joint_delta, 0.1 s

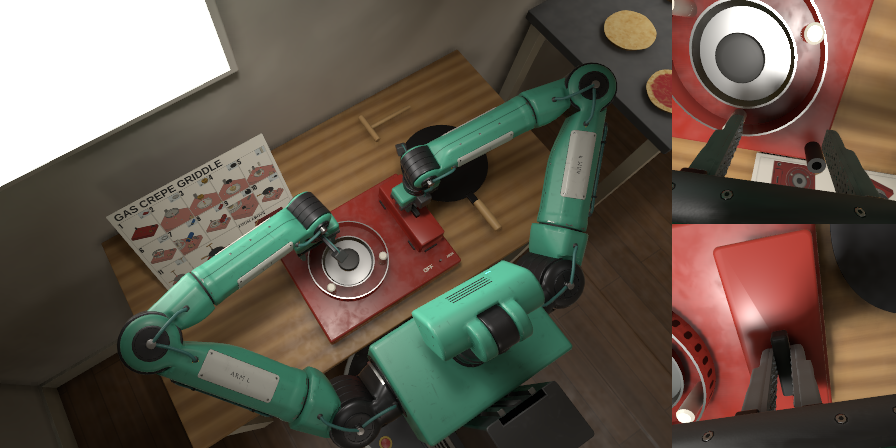R joints 121 42 -111 130 -72 77 -98, 411 -151 141, -1 0 -100, 0 -100 0, 13. L joints 125 37 -108 124 -64 78 -99, 428 120 191, 0 -1 -100, -1 100 -1, 72. Torso joints 599. Base. Camera 74 235 1280, 33 -16 -93, -52 -85 -4

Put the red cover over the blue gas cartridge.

R495500497502493496503487 B500500500
